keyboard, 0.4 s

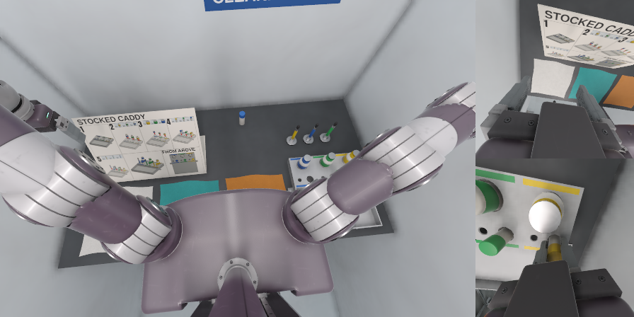R 501 794 289, 0 100 0, 90 0 43, 26. L -500 513 288, 0 100 0, 100 0 10, 94. Base. Head -6 66. Camera 855, 0 91 41, 100 0 0

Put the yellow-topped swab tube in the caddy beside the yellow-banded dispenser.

R> z18
